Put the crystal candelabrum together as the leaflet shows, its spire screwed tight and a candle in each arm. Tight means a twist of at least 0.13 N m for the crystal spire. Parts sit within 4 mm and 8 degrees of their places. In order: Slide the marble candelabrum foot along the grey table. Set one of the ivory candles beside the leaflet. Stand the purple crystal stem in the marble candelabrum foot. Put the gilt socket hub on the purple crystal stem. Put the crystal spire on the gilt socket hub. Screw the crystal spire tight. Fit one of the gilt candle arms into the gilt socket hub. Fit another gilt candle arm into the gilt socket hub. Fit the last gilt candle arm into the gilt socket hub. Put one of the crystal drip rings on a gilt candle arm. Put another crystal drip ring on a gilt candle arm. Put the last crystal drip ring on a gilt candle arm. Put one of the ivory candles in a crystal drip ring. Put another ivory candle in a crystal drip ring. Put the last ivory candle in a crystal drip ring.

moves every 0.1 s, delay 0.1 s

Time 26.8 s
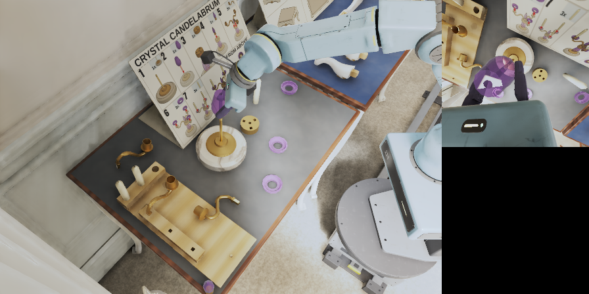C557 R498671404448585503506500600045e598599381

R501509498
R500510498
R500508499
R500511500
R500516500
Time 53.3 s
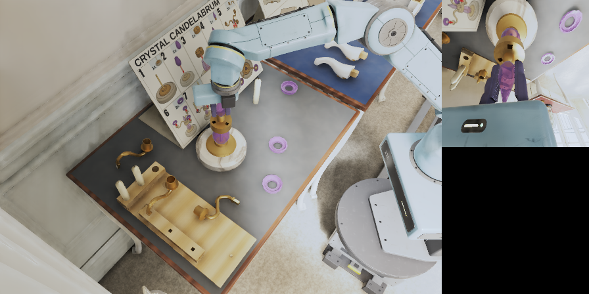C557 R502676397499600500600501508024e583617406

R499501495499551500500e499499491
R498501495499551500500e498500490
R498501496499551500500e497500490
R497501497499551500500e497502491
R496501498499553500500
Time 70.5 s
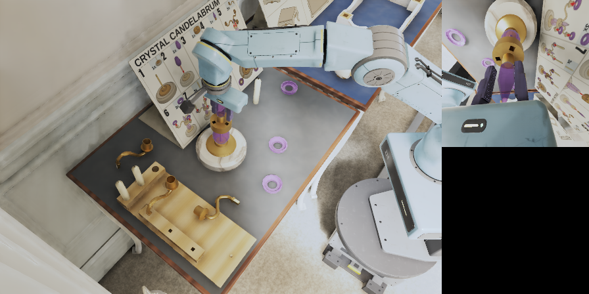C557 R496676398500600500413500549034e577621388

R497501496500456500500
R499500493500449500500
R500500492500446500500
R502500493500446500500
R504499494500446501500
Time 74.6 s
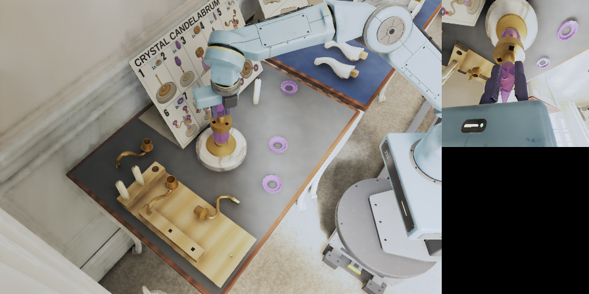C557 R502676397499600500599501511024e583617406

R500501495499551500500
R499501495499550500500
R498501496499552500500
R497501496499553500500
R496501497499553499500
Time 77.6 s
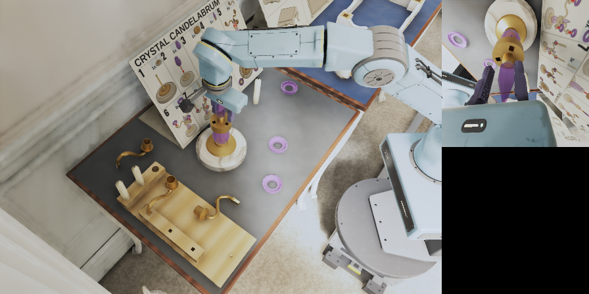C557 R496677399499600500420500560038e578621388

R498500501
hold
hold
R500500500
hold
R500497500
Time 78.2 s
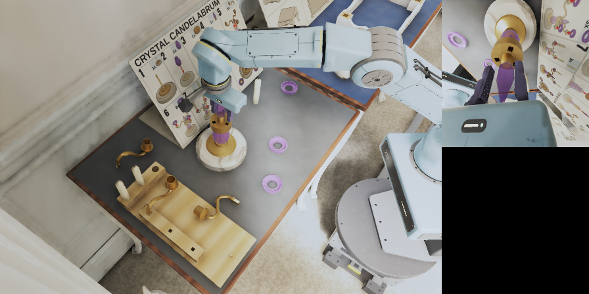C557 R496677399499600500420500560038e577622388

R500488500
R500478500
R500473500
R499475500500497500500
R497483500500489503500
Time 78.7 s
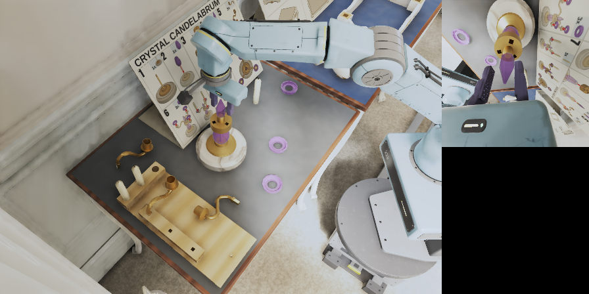C557 R496667399499600500419500559038e577622389

R495491500500480506500
R495494500500470508500
R495497500502463510500
R495497499504461511500
R494496499506461511500
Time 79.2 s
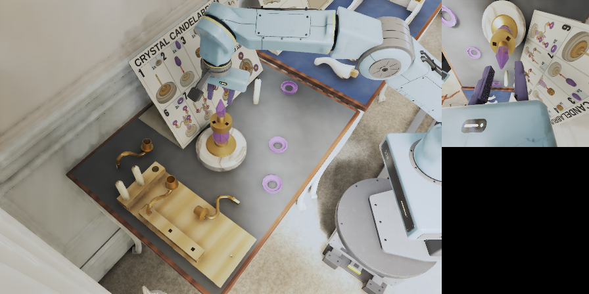C557 R494663399488599498402489519038e581617391

R493497500508461511500
R494497499510462511500
R494497499513462511500
R494498500515463511500
R494498501516464510500e511489509
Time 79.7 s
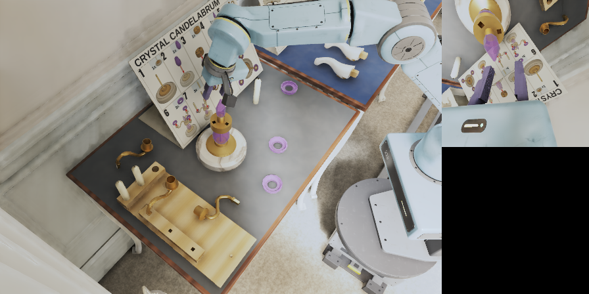C557 R490661399467594500425474439038e589608394

R494498500518465509500e509491509
R493498500520465509500
R493499499522466508500
R492499500524467507500
R492500499525468506500
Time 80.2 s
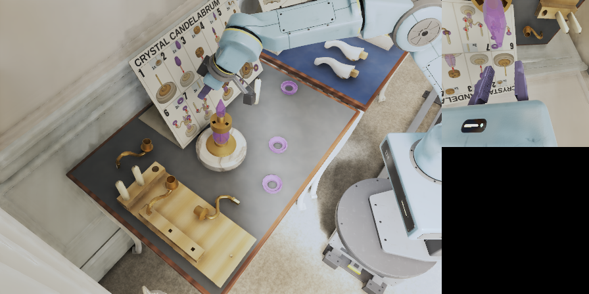C557 R486661399452588506477494403038e592605397

R491501500527469505500
R491502500528471504500
R491502499529472503500
R489503499530473501500
R484508498531474500500
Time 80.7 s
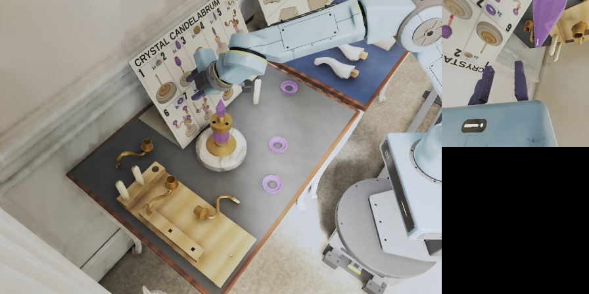C557 R482661399439577517533545417038e592604395

R479512496533475499500
R476514495533476497500
R474516494533478495500
R473519494535480493500
R472521492536480492500
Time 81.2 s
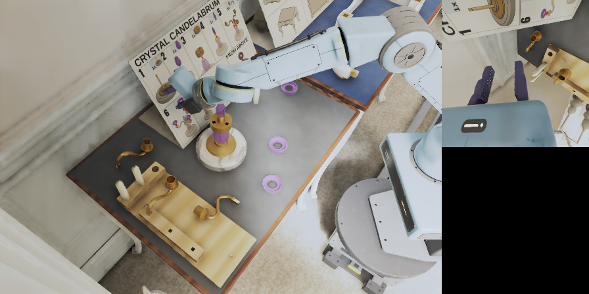C557 R469668397432565533565575487038e581617386

R474523494535481490500
R477525497534483489500
R480528500533485488500
R484532502530487487500
R489536505524490489500
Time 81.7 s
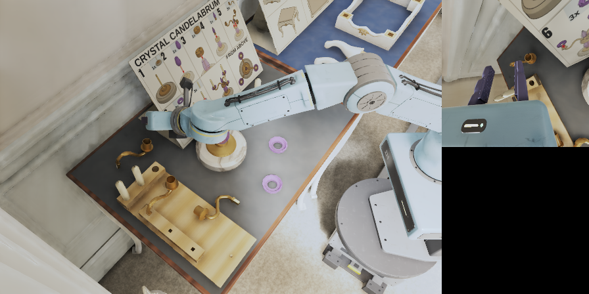C557 R456682395432554549573544552038e569637377

R495533507517493492500
R499524506510496495500
R501515504505497497500
R501508503502499499500
R500504502501500500500
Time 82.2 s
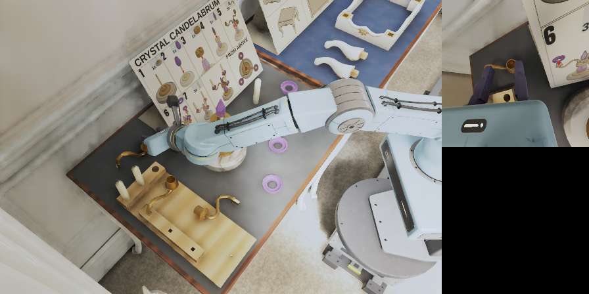C557 R454696398433550555571521567038e566645376

hold
hold
hold
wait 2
R496508501
R492515502
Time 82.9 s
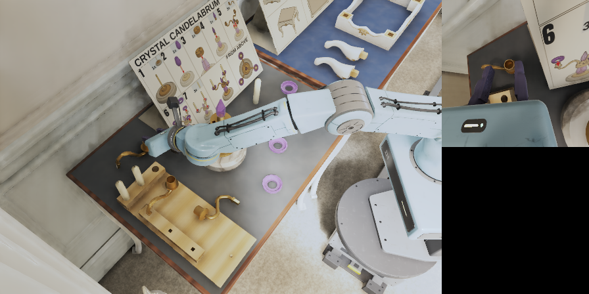C557 R454697398433550555571521567038e565647376

R490520502
R490518501
R491518501
R492517502
R494512501
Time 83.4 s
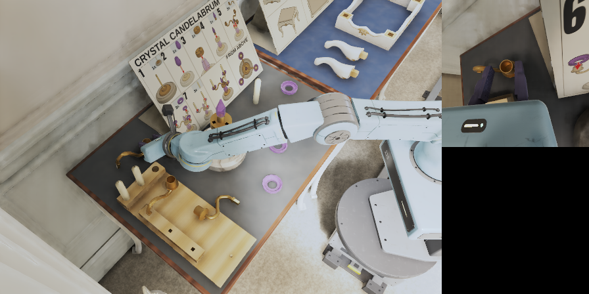C557 R449707399433550555571521567038e561661377

R495508500
R497503500
hold
hold
R500500500500500500462
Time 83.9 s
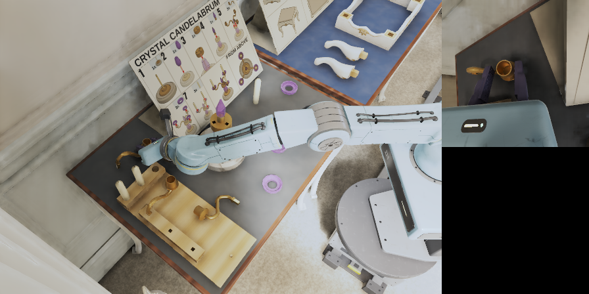C557 R447710399433550555571521567038e560665378

hold
hold
hold
hold
hold
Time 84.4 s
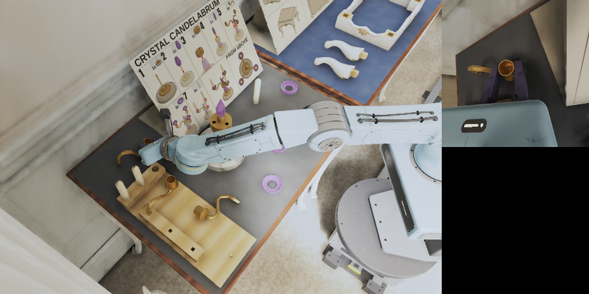C557 R447710399433550555571521567024e560665378

hold
hold
R500490500
R500478500500499500500
R500462500500498500500
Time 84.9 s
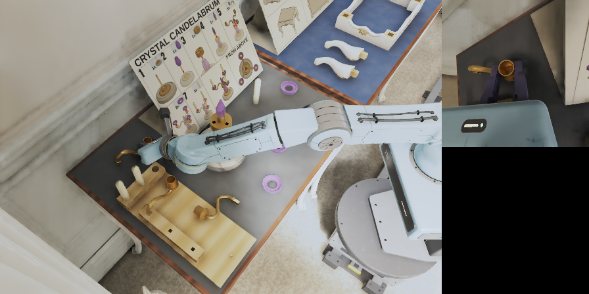C557 R447705399433550555571521568024e561662378

R500451500501497500500
R501444500501496500500
R504442502501495499500
R511446506501493499500e517450515
R518449510501491499500
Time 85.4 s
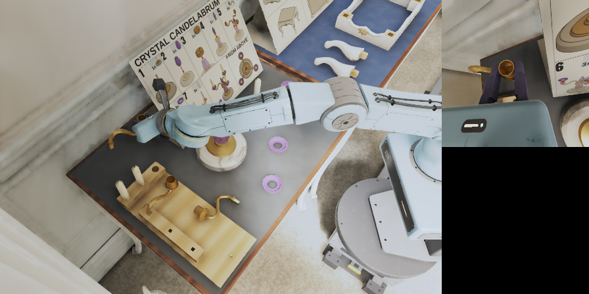C557 R449677401429550550565518574024e566641382

R525457513502489499500
R528468515502488499500
R532473518503486498500
R539473522503485498500
R544474525503484498500
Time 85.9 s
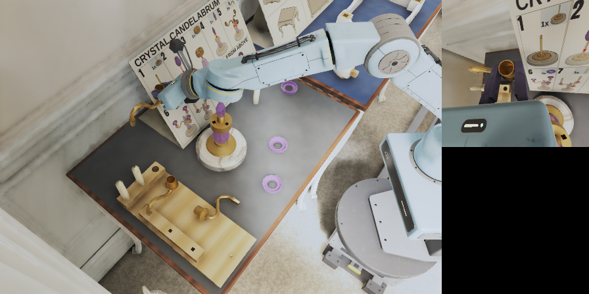C557 R464659408421550535547513587024e581616391

R545475526503484498500
R543477524503485497500
R534482519502488498500
R525487515502490499500
R521490513502491499500
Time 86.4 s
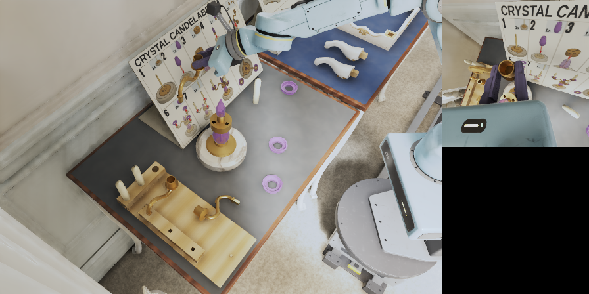C557 R487647420415551515521506598024e608595410

R523492514502491499500
R524503514502489498500
R525514515502488498500
R523521515501489499500
R515528509501492499500
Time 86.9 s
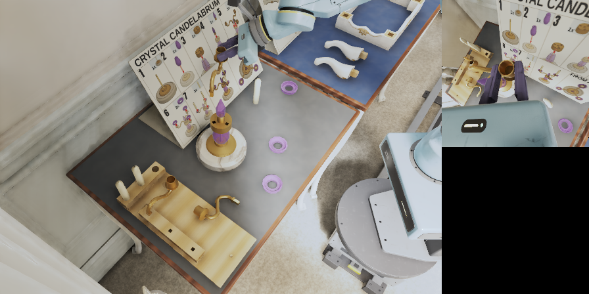C557 R501650427415553500501501600024e621595428

R505533504500495499500
R501528501
R501517501500499500500
R500509500
R499505501
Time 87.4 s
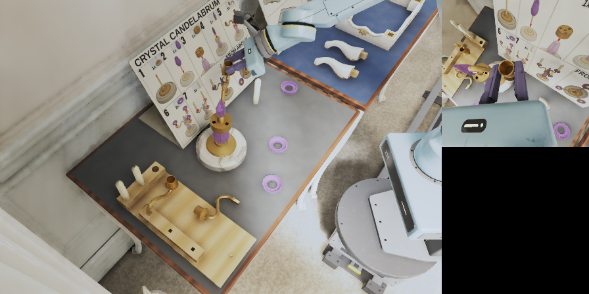C557 R502662428416554496496500600024e617596427

hold
hold
hold
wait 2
R500505499
R500510498
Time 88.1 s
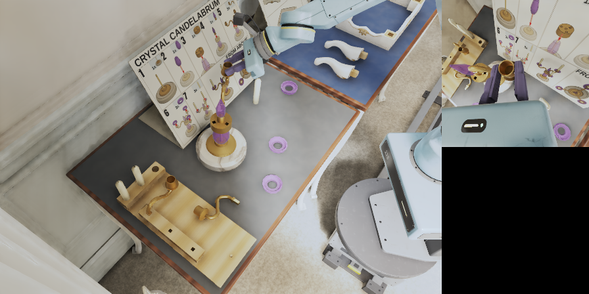C557 R502663428416554496496500600024e617596427

R499510497
R500508499
R500508499
R500507500501500500500
hold
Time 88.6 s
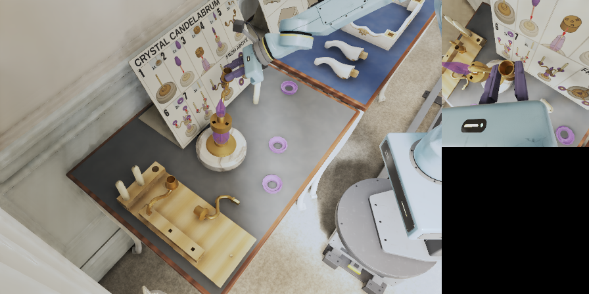C557 R502668427416554496496500600024e614596422

R501500500
hold
hold
hold
R500504500
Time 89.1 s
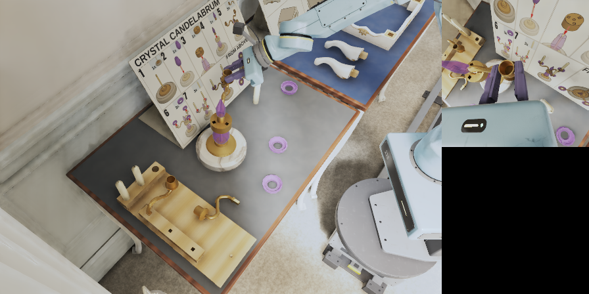C557 R502668427416554497496499600024e613596421

R500507500
R500508500
R501506500
R500504500
R500502500
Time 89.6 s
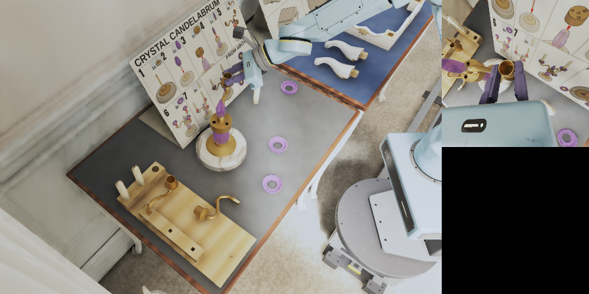C557 R502672427416554497496500600024e611597419

R500501500500500500500
hold
hold
R500501500501500500514
hold
hold
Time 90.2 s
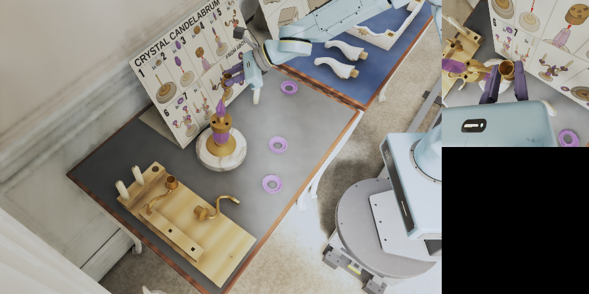C557 R502672427416554497496500600027e611597419

hold
hold
hold
R500500500
R500500502
hold
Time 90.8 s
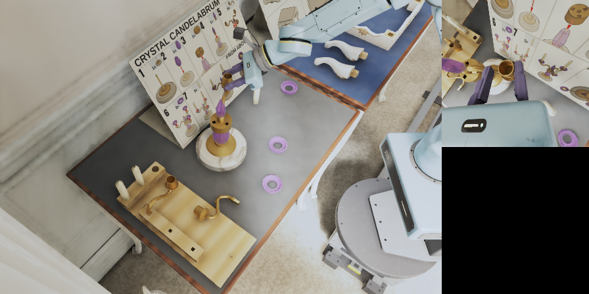C557 R502672427416554497496499600038e611597419

R500500502
hold
hold
hold
R500491500
R500482499499501499500
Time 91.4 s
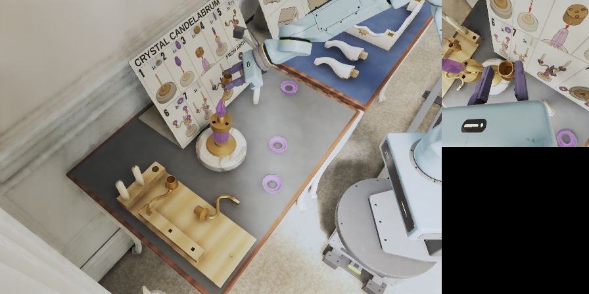C557 R502672428416554497496499600038e611597420

R503480494496505496500
R506485485492510492486
R513496470488517487500
R519507456484522483500
R521512448483523481500
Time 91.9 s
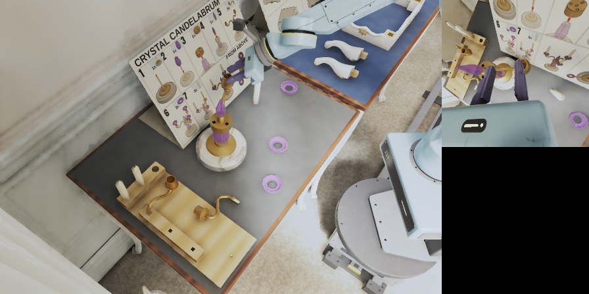C557 R506665418425566503517514598024e616592415

R520513450482524481500
R515513449482524481500
R510513448482524481500
R502513447482524481500
R495513446483523482500
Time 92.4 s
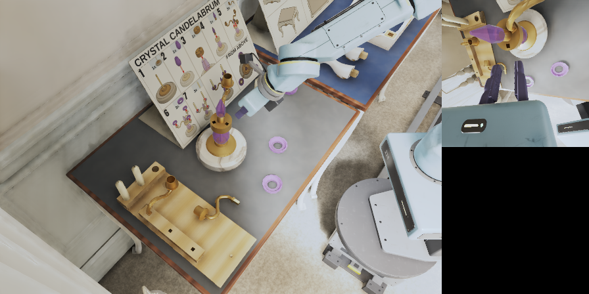C557 R513672390454589504564530571024e608594403

R487513446483523482500
R482513448483523482500
R480517451483523482500
R480523455483522483500
R483532464485519485500
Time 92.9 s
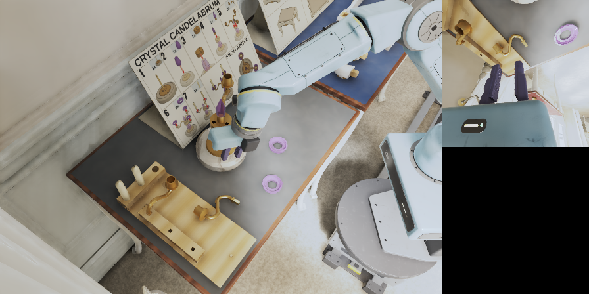C557 R505681361484598486595519525024e585612394

R488539474489515489500
R492539484492510493500
R496533492495506496500
R499524498497504497500
R500516499498502498500
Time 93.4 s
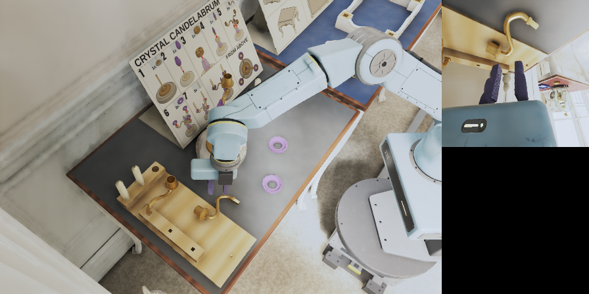C557 R499700351496596471600505502024e574626393

R501508500
R500504500
R500502500
hold
hold
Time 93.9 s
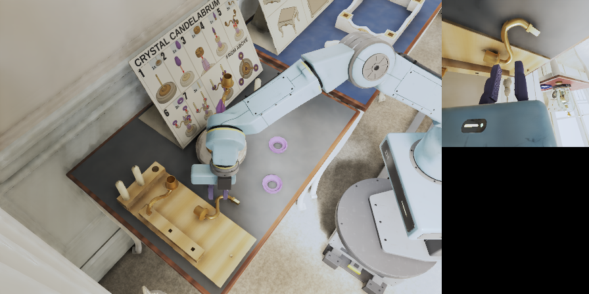C557 R500703351496595470600504501024e573627393

hold
hold
R498507499
R497515498
R497521497
R497520497
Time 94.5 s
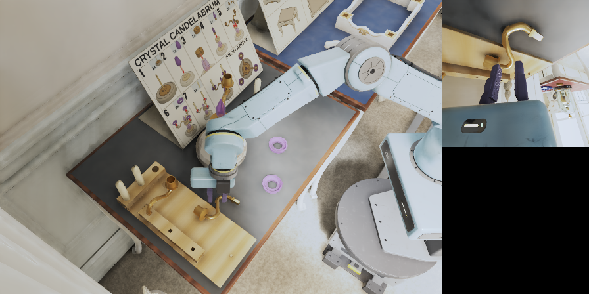C557 R499709350496595470600504501024e572631393

R498518498
R498517498
R498512498
R498508499
R498503500
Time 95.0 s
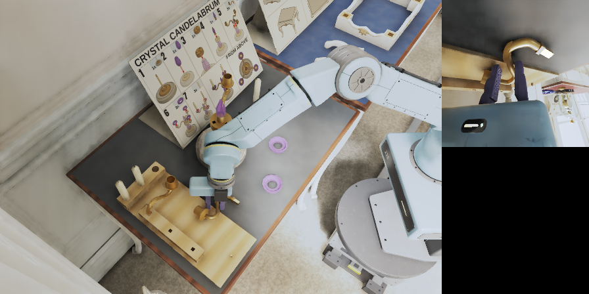C557 R497717349496595470600504501024e569636392

R499501500
hold
R500501500500500500476
hold
hold
hold
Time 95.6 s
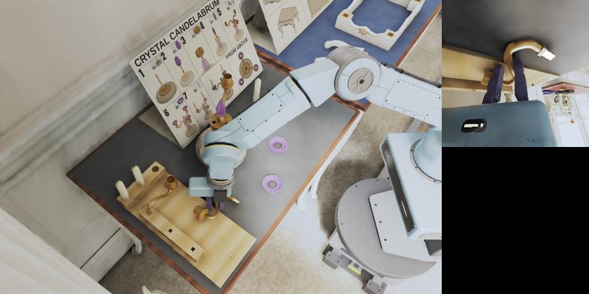C557 R497717349496595470600504501010e569636392

hold
hold
hold
hold
R500490500501501500500
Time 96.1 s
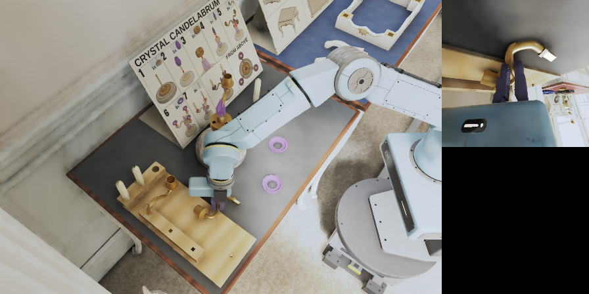C557 R497717349496595470600504501009e569636392

R500478501503501502500
R498463506508503505500
R495456513514505507500
R493460516519506510500
R492470519523507512500
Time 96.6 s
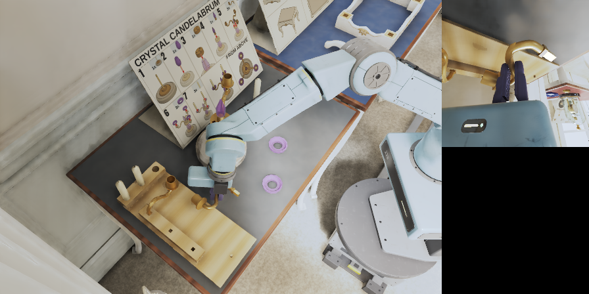C557 R496700353487598486599513496009e576623384

R492477521525508513500
R492479522526509514500
R491480523526509514500
R490481525526509513500
R490480527527509514500
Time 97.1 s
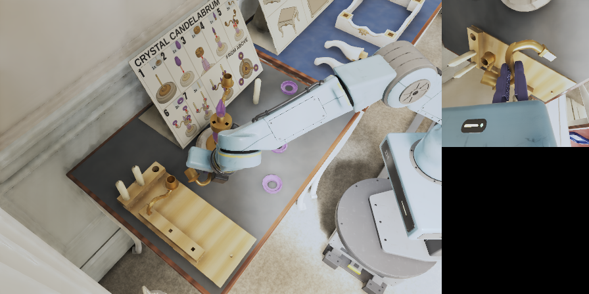C557 R491688365467588534592538493009e583617367

R491481527527509514500
R491481526526509514500
R491482526527508514500
R492482524527508513500
R493483521526509513500
